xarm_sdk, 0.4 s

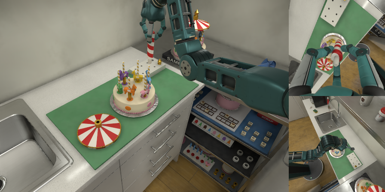R 658 -158 309, 16 -8 -98, -99 -7 -15, 21, tips 0 -17 152, 18 10 152, -17 10 152. Base. Camera 139 409 654, 52 -54 -66, -71 -71 2
arm.set_servo_cartesian([657.9, -157.6, 309.4, -171.3, -5.4, -86.7])
arm.set_gripper_position(123)
arm.move_thumb(0.0, -17.4, 152.0)
arm.move_index(17.7, 10.2, 152.2)
arm.move_middle(-16.5, 9.6, 152.0)
base.move(0.0, 0.0, 0.0)

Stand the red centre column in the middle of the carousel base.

arm.set_servo_cartesian([653.7, -67.4, 285.9, -172.3, -4.9, -77.3])
arm.set_gripper_position(37)
arm.move_thumb(0.0, 1.9, 141.6)
arm.move_index(-9.7, -4.2, 134.8)
arm.move_middle(10.3, -3.3, 134.8)
